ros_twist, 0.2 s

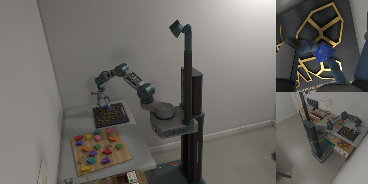R 499 -466 55, 0 0 -100, -92 -40 0, 33, tips 0 -25 157, 114 0 145, 0 27 157, -114 0 145. Base. Camera 544 1518 1042, -17 -90 -41, -97 22 -8

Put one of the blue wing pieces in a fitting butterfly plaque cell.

twist: {linear: {x: 0.004, y: 0.002, z: -0.011}, angular: {x: 0.00, y: 0.00, z: -0.04}}
gripper: {position: 0.018}
thumb: {thumb_x: 0.000, thumb_y: 0.000, thumb_z: 0.000}
index: {index_x: 0.000, index_y: 0.000, index_z: 0.000}
middle: {middle_x: 0.000, middle_y: 0.000, middle_z: 0.000}
ring: {ring_x: 0.000, ring_y: 0.000, ring_z: 0.000}
cmd_vel: {linear: {x: 0.000, y: 0.000}, angular: {z: 0.00}}
